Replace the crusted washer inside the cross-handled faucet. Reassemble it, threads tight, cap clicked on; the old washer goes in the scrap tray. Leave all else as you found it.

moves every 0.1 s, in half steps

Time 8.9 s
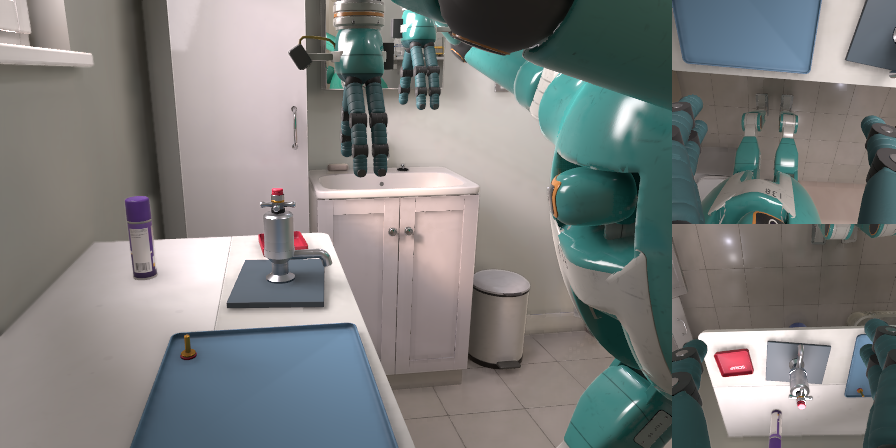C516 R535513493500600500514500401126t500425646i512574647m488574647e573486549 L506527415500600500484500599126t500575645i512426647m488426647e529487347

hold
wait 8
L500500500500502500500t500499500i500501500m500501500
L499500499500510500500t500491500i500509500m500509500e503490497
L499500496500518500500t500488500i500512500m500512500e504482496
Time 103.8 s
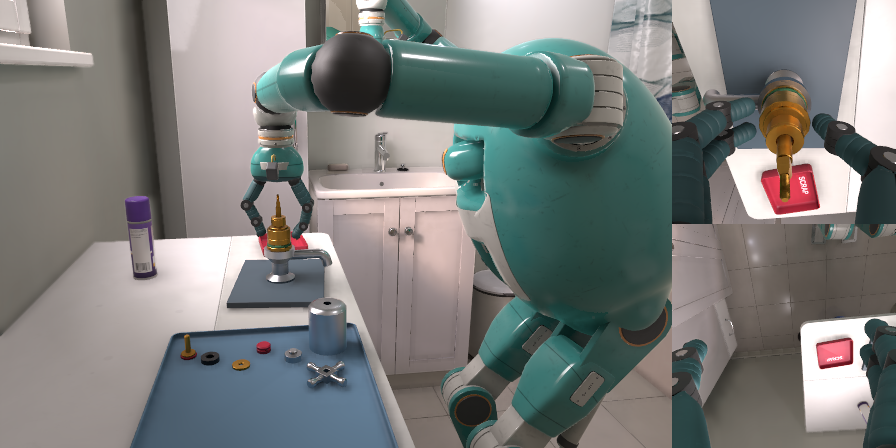C516 R520513572500600500507500400126t500425646i512574647m488574647e562486626 L474569475500600500401500515047t500533645i512468647m488469646e505503407

L500500500500610500500
L500498503500610500500
L501500501500610500500
L500500500500612503500
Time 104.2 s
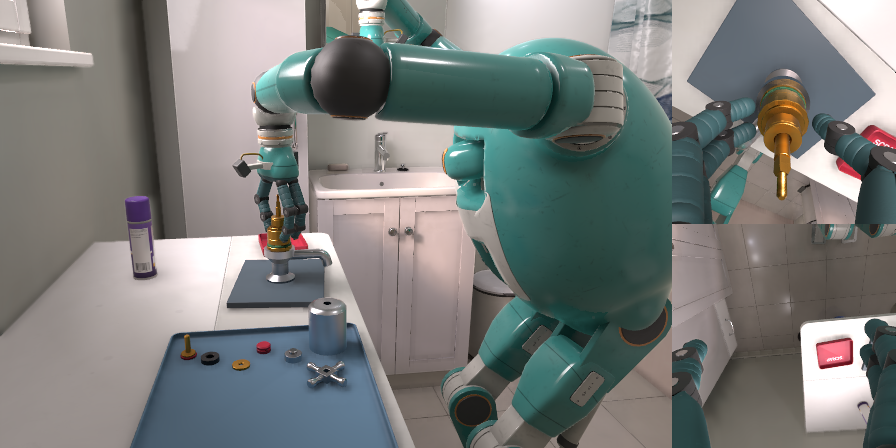C516 R520513572500600500507500400126t500425646i512574647m488574647e562486626 L474569476500600500444500583047t500533645i512468647m488469646e504504408

L500500500500612503500
L500500500500610500500e500500500
L500500500500610500500
L500500500500610500500
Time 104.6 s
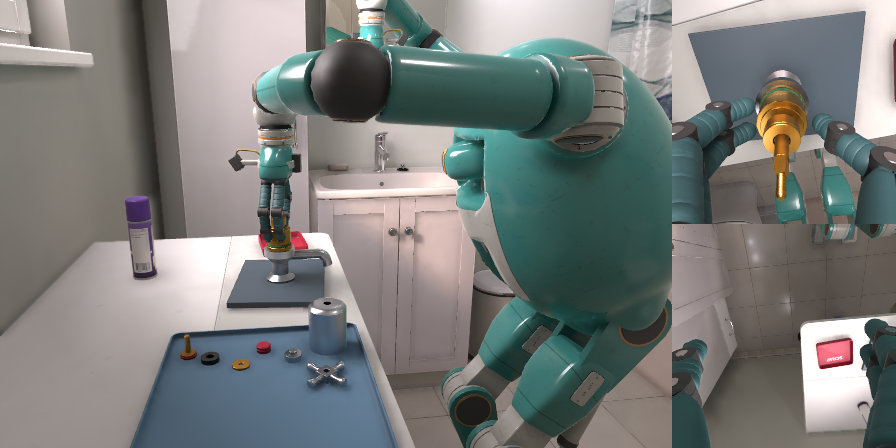C516 R520513572500600500507500400126t500425646i512574647m488574647e562486626 L474569476500600500525500597047t500533645i512468647m488469646e504505407

L501500499500610500500
L500500500500612500500
L500500500499610501500
L501500499499610501500e500500500
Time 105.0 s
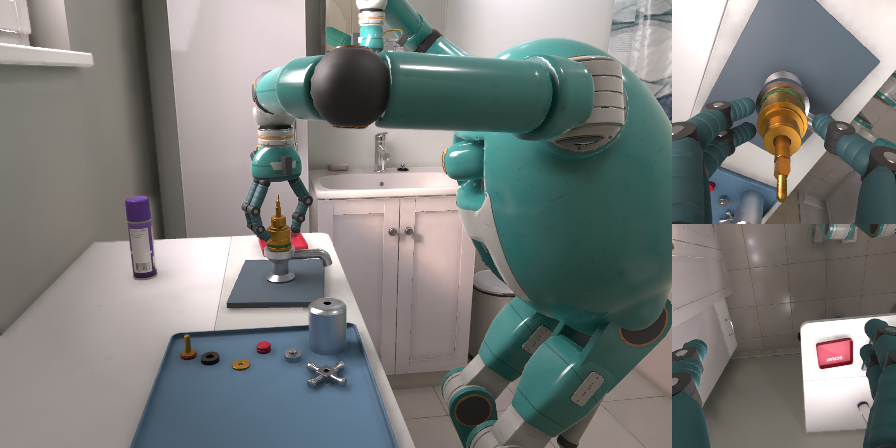C516 R520513572500600500507500400126t500425646i512574647m488574647e562486626 L474569475500600500588500547047t500533645i512468647m488469646e504507407

L501500499500612500500
L500500500500610500500
L500500500500610500500
L500498500500608500500
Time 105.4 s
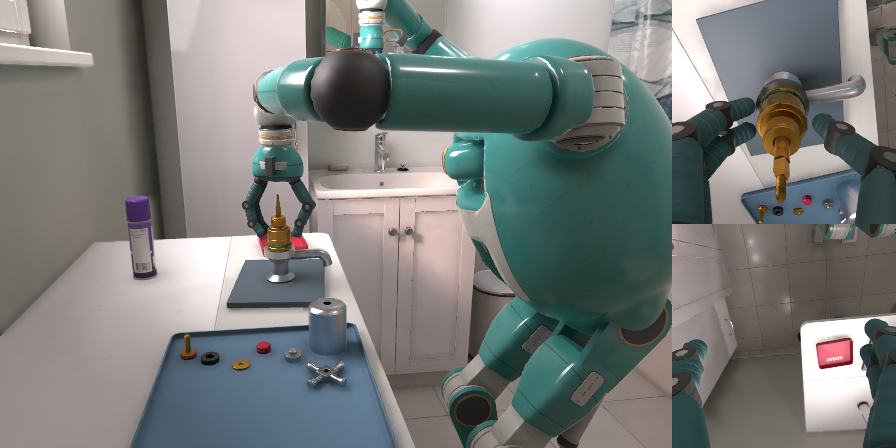C516 R520513572500600500507500400126t500425646i512574647m488574647e563486626 L474569475500600500594500465047t500533645i512468647m488469646e504507407

L499500499500600500500e500498500
L499500499500586500500t500496500i500505500m500504500
L500500500500558500500t500495500m500505500
L500500500500534500500i500505500
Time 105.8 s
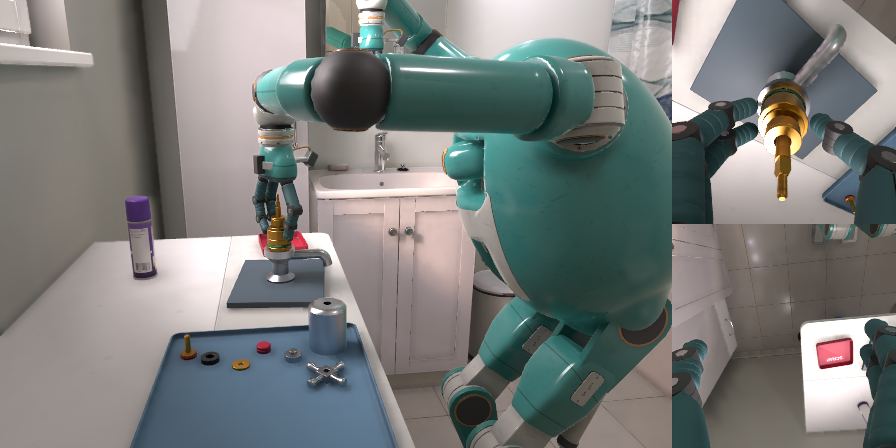C516 R520513572500600500507500400126t500425646i512574647m488574647e562486626 L474569475500600500556500417041t500530645i512471647m488471646e504507407

Lt500495500i500506500m500505500
L500500500500504500500t500495500i500506500m500504500
Lt500501500i500506500m500505500
Lt500494498i500505498m500504499
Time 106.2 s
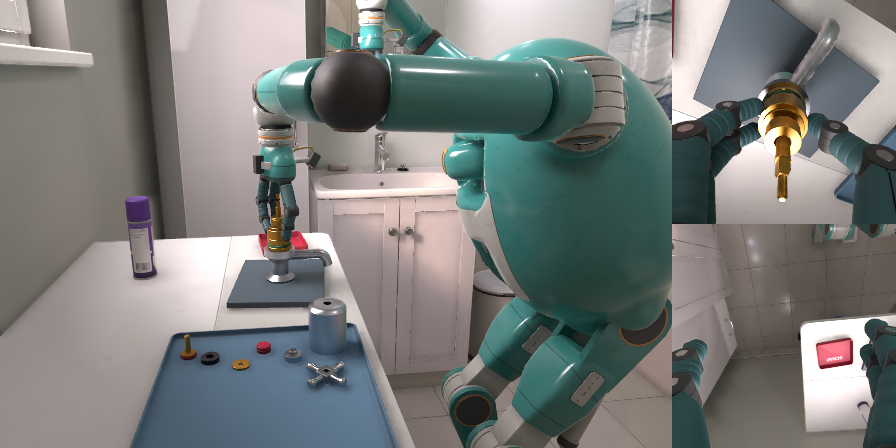C516 R520513572500600500507500400126t500425646i512574647m488574647e562486626 L474569475500600500550500413036t500528646i512476647m488474647e504508407

L500500500500492500500t500481493i500513495m500513496
L500500500500452500500t500470487i500521491m500521492
L500500500500412500500t500468486i500523491m500523491
L500498500500394500500i500524491m500524491
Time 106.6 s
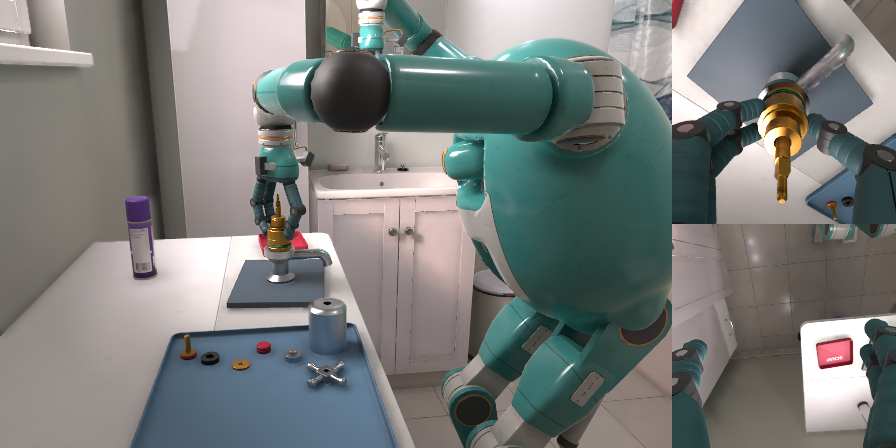C516 R520513572500600500507500400126t500425646i512574647m488574647e562486626 L474569475500600500577500436032t500525645i512477646m488476646e504508407

L500498500500390500500
L500498500500388500500e501488499
L500498500500390500500
L500498500501390499500
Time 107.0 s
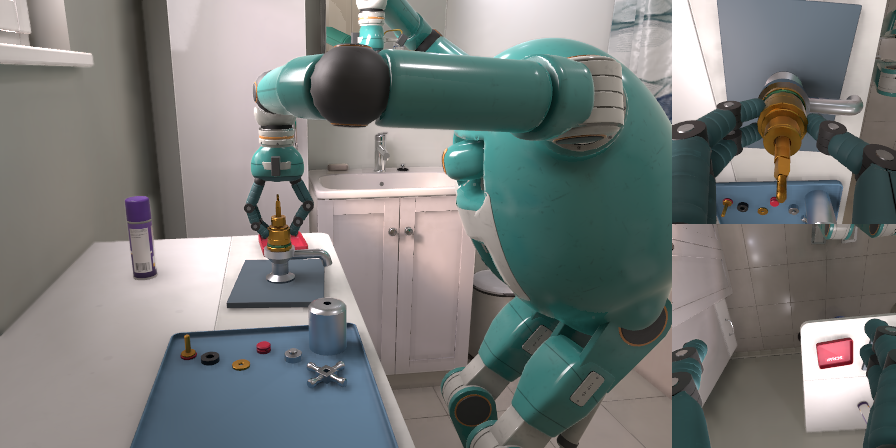C516 R520513572500600500507500400126t500425646i512574647m488574647e562486626 L474569475499600500599501514032t500525645i512477646m488476646e504506407

L500498500501390499500
L501498499501388499500
L503498500500388500500
L503498500499390499500
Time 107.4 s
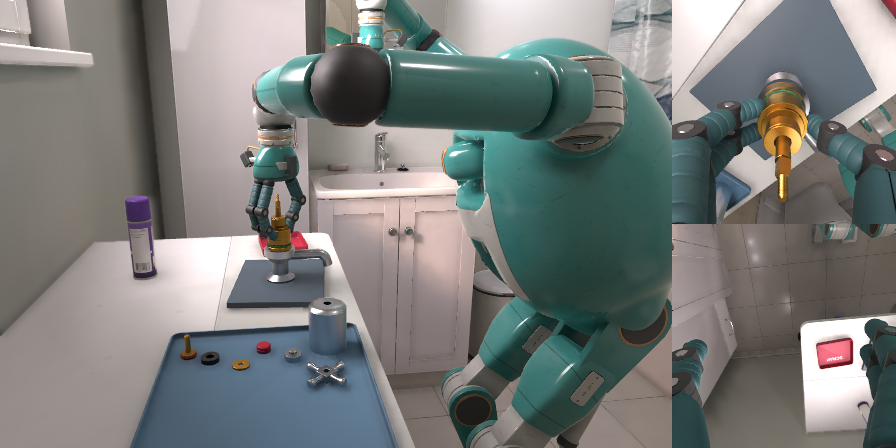C516 R520513572500600500507500400126t500425646i512574647m488574647e562486626 L474569476499600500556500583032t500525645i512477646m488476646e504506407

L503498500500390497500e500490503
L503498500501390499500
L503498500500388500500
L503498500500390500500
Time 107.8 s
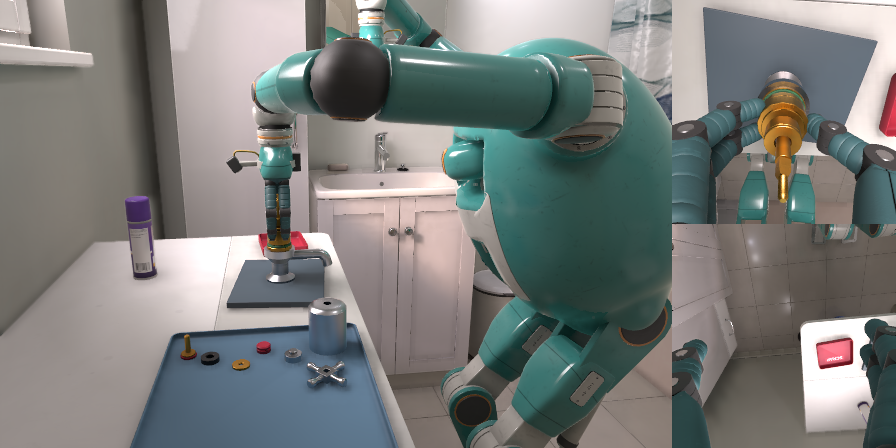C516 R520513572500600500507500400126t500425646i512574647m488574647e562486626 L474569475500600500476500597032t500525645i512477646m488476646e504504408

L503498500501388499500
L503498500501390499500
L503498500501390499500e500490503
L503498503500390500500
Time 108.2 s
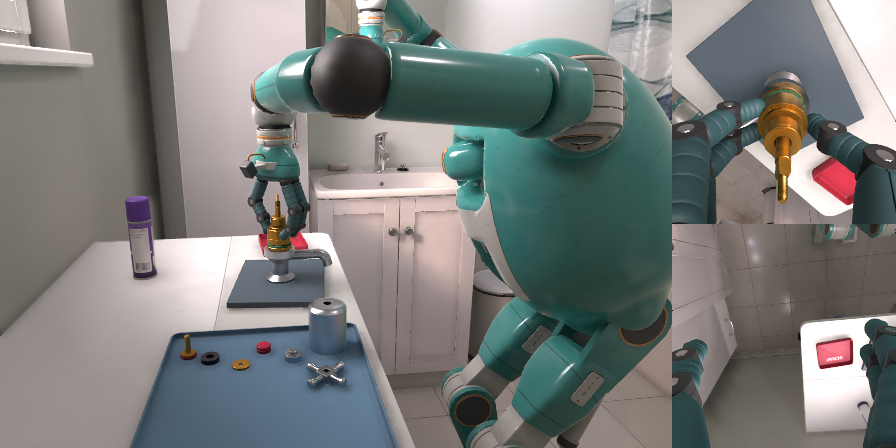C516 R520513572500600500507500400126t500425646i512574647m488574647e562486626 L474569475500600500412500548032t500525645i512477646m488476646e504503408

L503498503500388500500
L503498503500388500500
L503498503501388501500
L503498503501390501500
